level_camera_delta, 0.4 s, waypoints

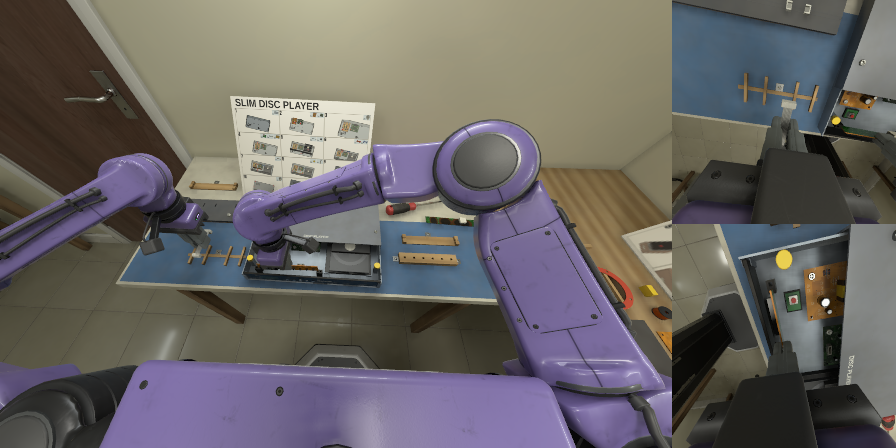R -128 528 240, 5 100 -1, 7 0 100, 1. L -332 476 277, 0 100 0, 100 0 -7, 11. Base. Head 2 55. Camera 589, 0 82 57, 100 0 0

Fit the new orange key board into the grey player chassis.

R497504500500499502499 L500501501500500500489 B500500500
